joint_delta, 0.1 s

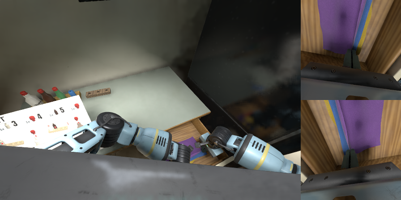R joints 40 51 -63 102 -133 73 110, 352 -294 708, 0 0 -100, 88 47 0, 2. L joints 70 -9 -113 81 57 -70 40, 253 -110 710, -1 -1 -100, -88 -47 1, 2. Torso joints 487. Base. Head 5 50. Camera 130 7 1405, 64 6 -77, 9 -100 0

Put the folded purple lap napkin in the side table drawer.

R500500500500500500500515 L500502500502500500501515 B500500500
